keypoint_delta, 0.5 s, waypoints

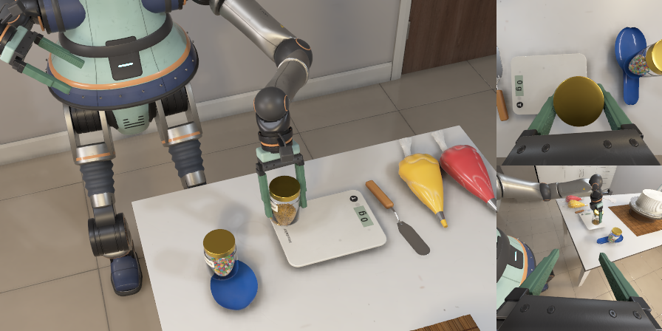R -400 870 1188, 83 55 -11, -12 -2 -99, 80. L 38 1087 1001, 11 94 -34, -95 -1 -33, 65. Camera 1182, -3 69 72, 100 4 0

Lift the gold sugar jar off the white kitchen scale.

R500500500 L440517501498501510484501486
